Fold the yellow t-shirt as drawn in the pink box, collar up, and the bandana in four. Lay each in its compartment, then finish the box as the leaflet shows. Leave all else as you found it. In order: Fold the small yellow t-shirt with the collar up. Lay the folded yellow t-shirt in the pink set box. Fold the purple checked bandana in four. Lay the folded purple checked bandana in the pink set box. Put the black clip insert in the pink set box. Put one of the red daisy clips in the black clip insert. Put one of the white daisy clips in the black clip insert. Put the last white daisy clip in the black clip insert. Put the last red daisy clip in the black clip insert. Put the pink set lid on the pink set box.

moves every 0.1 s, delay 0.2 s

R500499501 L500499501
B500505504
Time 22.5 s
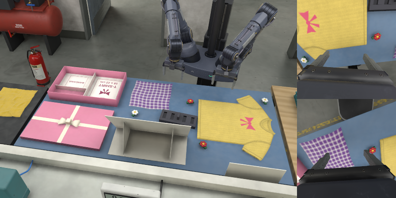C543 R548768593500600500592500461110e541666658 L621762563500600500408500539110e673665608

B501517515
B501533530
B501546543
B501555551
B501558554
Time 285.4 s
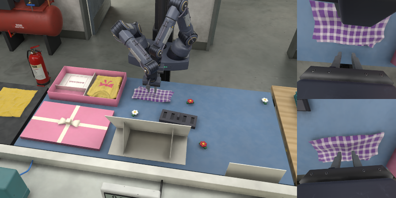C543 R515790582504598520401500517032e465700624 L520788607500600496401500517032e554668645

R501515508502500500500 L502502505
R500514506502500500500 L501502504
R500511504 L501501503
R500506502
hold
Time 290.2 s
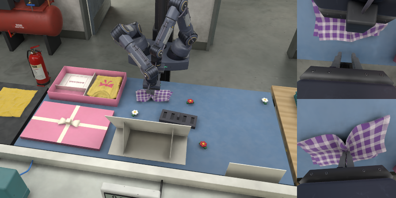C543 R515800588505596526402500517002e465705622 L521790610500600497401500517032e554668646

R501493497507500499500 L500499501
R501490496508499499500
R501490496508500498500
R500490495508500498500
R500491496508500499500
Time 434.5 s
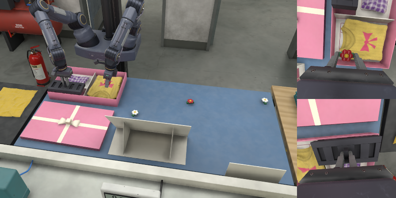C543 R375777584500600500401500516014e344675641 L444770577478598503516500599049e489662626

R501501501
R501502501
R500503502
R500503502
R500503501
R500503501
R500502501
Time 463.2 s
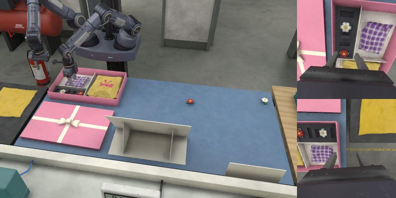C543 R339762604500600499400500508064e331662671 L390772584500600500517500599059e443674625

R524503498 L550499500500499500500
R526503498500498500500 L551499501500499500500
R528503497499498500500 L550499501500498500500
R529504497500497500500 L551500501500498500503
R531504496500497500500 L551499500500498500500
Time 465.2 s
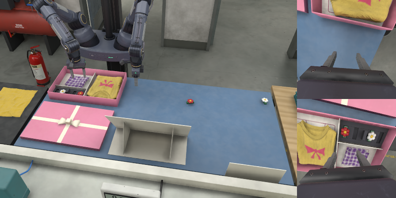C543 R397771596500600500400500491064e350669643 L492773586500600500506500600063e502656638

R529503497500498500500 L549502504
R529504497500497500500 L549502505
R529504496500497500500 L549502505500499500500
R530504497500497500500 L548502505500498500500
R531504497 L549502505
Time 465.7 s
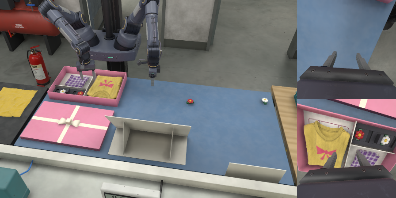C543 R412773594500600500401500486064e359672636 L518774588499600500504500600063e511658641

R530504497499498500500 L548502506499499499500
R529503497499497500500 L547502506500499499500
R530504497500497499500 L548503506
R530504497500497499500 L547503506500498500500
R527503497 L543502506
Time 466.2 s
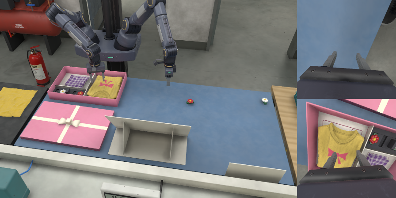C543 R428775591499600500402499481064e371676630 L543776590500600500502500600063e520662642

R522502498500498500500 L535501505
R516501499 L525501504
R508501500 L512500503
hold
hold
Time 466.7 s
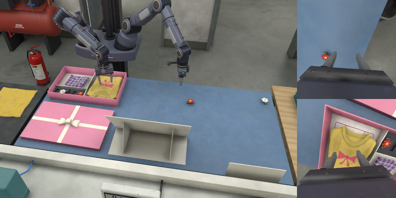C543 R439777590500600500402500478064e380681627 L561777592499600500500500600063e527668642

hold
hold
L500499501
R498499501
R497499501
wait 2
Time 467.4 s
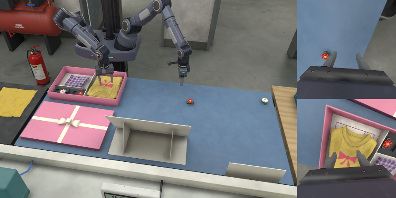C543 R439777590500600500402500478064e381681626 L562777592500600500500500600063e528668642

hold
B500502500
L499499501 B500507500
B500515500
B500524500
B500532500
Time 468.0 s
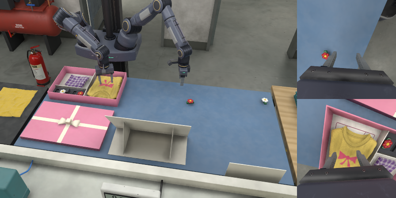C543 R440777589500600500402500479064e381681626 L563777592500600500500500600063e529668642

B500540500
B500547500
B500553499
B500559499
B500563500
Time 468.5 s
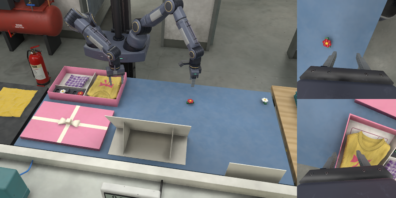C543 R460777586500600500402500478064e398681623 L582777589500600500500500600063e546668639

R499499501 B500569500
B500573500
B500574500
B500577500
B500575500
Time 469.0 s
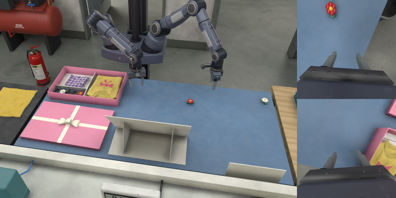C543 R493777581500600500402500479064e431681618 L616777583500600500500500600063e578668634

B500576499
B500574499
B500571500
B500568500
B500564500
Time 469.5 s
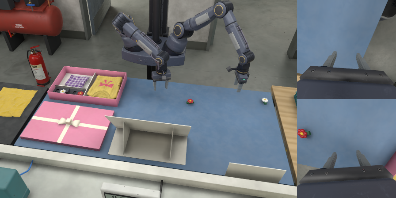C543 R531777574500600500402500479064e469681612 L654778576499600500501500600063e616668627

B501560500
B501553500
B500548500
B500539500
B500533500
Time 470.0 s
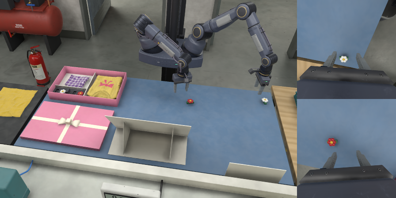C543 R561777569500600500402500479064e500681606 L684778571499600500501500600063e648668621

B500525500
B500516500
B500508500
hold
hold
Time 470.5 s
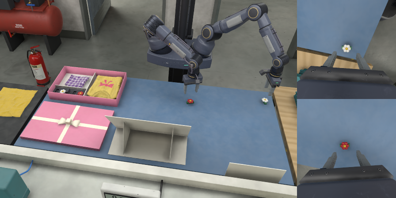C543 R575777566500600500402500479064e515681604 L697778569499600500501500600063e663668619

hold
hold
hold
hold
hold
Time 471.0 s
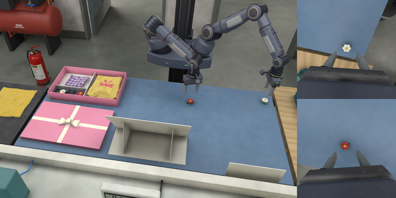C543 R575777566500600500402500479064e516681603 L697777569500600500501500600063e664668619

R500503501 L500503501
R501508502500501500500 L501507502
R502514502500502500500 L501513502
R502518502500502500497 L501517502500500500497
R502520502 L501520502
R502521502499501500500 L502521502499499499500
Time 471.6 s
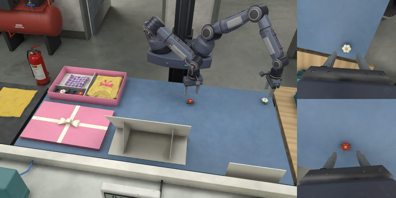C543 R576781567500600500402500480064e517683603 L698781569500600500501500600063e665670618

R501522502 L501521502
R500522501500501499500 L500521502
R499521501 L499520501
R499520501 L499519501
R499515501 L499515501
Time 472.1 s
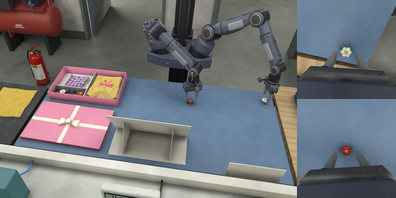C543 R577793567500600500402500482061e520689600 L699793569500600500500500600060e667675614

R499511501 L499511501
R499505501 L500505500
L500501501
hold
hold
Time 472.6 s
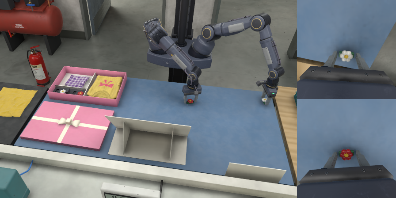C543 R576799567500600500402500482061e521693598 L699799569500600500500500600060e669680612

hold
hold
L498499501
L497499501
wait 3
R499500501500500500495 L499498501500500500495
hold
hold
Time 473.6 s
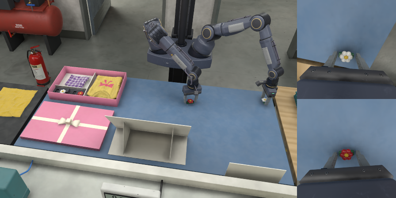C543 R576799567500600500402500482061e521693598 L698799569500600500500500600060e669680611

hold
R500499501
R500499501499500500495 L500499501500500500495
hold
R499499501500500500495 L499499501500500500495
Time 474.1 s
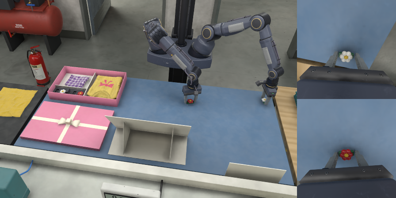C543 R576799567500600500402500482056e522693598 L698799569500600500500500600055e669680612

L499499501
R499499501500500500495 L499499501500500500495
hold
hold
R498489501500501500500 L498489501
R496477501500502500500 L495477501
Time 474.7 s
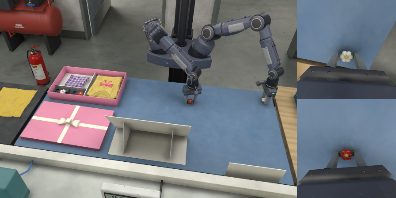C543 R576799567500600500402500482050e522693598 L698799569500600500500500600049e669680611

R493466502500503500500 L491466501
R490463503500505500500 L487462501
R487469504500507500500 L482469500
R483478505500508500500 L477479500500501500500
R479485506500510500500 L471487500
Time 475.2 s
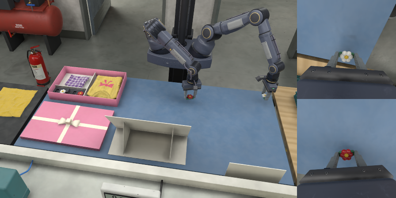C543 R574788567500600500401500487050e518685601 L695788569500600500500500600049e665672615

R475486506500512500500 L466488499500502500500
R471487508500513500500 L460489499
R468488510500514500500 L455489499500502500500
R466490511500515501500 L452491499500503500500
R464490511500516501500 L448492498500503500500
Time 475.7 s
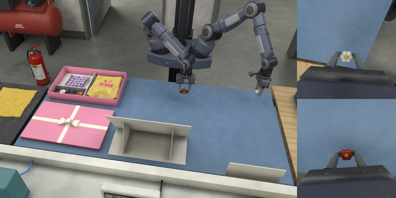C543 R563779570500600500400500505050e509676607 L680780568500600500502500600049e658664618

R463491512500516500500 L445493498500503501500
R460492513500517500500 L442493499500503501500
R460494513500517500500 L443493500500503500500
R459494514500518500500 L441495500500504500500
R459495514500517500500 L441495501500504500500
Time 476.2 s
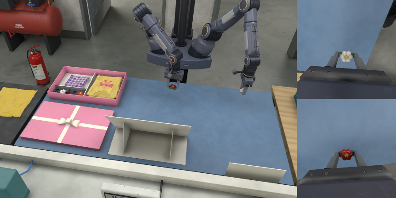C543 R545774575500600499406500533050e498667616 L653776567500600500507500600049e649658619

R460495513501517500500 L441496503500503501500e475495493
R461496513501517500500 L441496504500503500500e474496492
R461497513500517500500 L443497505500503500500e475497492
R464498513500515500500 L448498506500503500500
R466498512500515501500 L449498508500503501500
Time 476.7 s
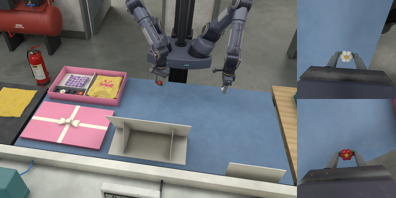C543 R524772582500600500420500560050e488661628 L623774568500600500513500599049e637655616

R466499512500515501500 L449498509500503501500
R467499512500515500500 L451498509500503500500
R469499512500514500500 L453498509500503500500
R468499513500514500500 L452499509500503500500
R468499513500514500500 L451499509500503501500
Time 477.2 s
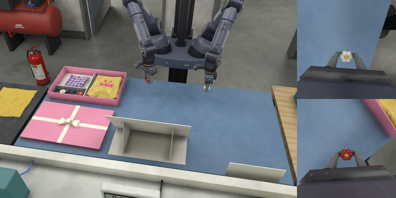C543 R507772588500600500439500579050e482657637 L597773571500600500518500598049e625654613

R469499512500514500500 L452499509
R469499512500514501500 L452498509500502501500
R469499513500514501500 L452499510500503500500
R470499513500513500500 L453499509500503500500
R469499514500513500500 L452499509499503500500
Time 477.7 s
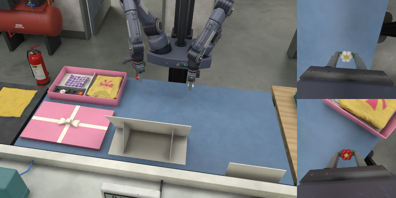C543 R490771593500600500461500592050e478655645 L572773575500600500522500597049e611655610

R470499513500513500500 L453498509
R470499513500514500500 L452498510500502501500
R470499513500514501500 L452499509500503501500
R471499513500513501500 L453499509500503501500
R471498514500513500500 L453499509500502500500
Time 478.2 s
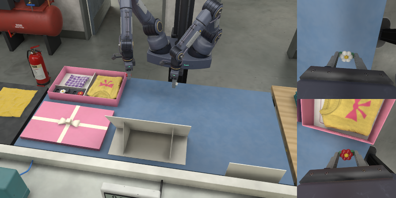C543 R474771600500600500484500599050e475654652 L547773580500600500527500596049e595659609

R470498514500513500500 L452499509500502500500
R471499514500513500500 L452499509500503500500e466515505
R471500514500513501500 L452499509500503501500
R472499514500513501500 L452499510500503501500
R472499514500513500500 L453499510
